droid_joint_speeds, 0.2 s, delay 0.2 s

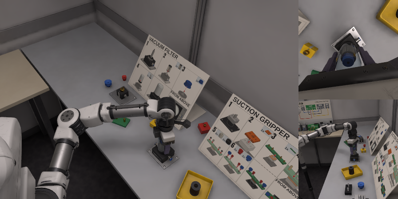R joints -77 95 78 97 -96 -101 161, 696 250 81, 1 0 -100, -3 -100 0, 64. Torso joints 529. Camera 447 -354 1010, 20 67 -71, 96 -28 1

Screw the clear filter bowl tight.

[-0.02, 0.00, 0.05, 0.03, 0.01, 0.05, -0.52, 0.41, 0.023]
